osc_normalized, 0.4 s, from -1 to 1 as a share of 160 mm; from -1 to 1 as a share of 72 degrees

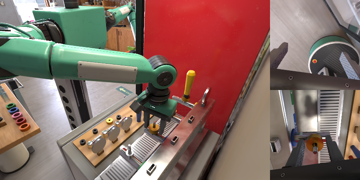R 670 -307 1049, -1 -1 -100, -100 9 1, 44. L 245 481 832, 1 -1 -100, 48 -88 1, 110. Base. Camera 780 -648 1431, -39 74 -55, 88 47 -1

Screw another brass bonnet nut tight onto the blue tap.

[-0.001, 0.000, -0.002, 0.004, 0.000, 0.670, 0.19, 0.000, 0.000, 0.000, 0.000, 0.000, 0.000, -1.00, 0.000, 0.000, 0.000]
